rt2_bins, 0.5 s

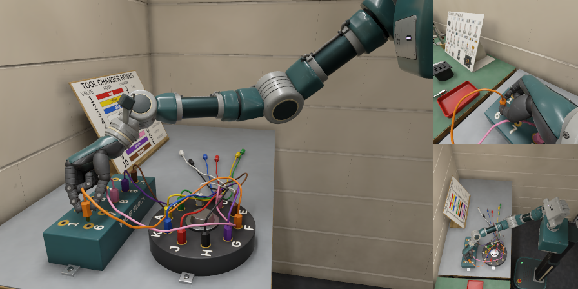R 615 182 114, -29 50 -82, 86 50 0, 3, tips 15 34 124, 16 60 126, 6 45 62, -10 43 55, -22 42 51. Base. Camera 223 578 404, 31 -90 -32, -95 -32 1

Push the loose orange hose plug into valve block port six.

0 128 128 121 128 128 128 255 129 128 128 128 128 128 128 128 128 128 128 128 128 128 128 128 128 128
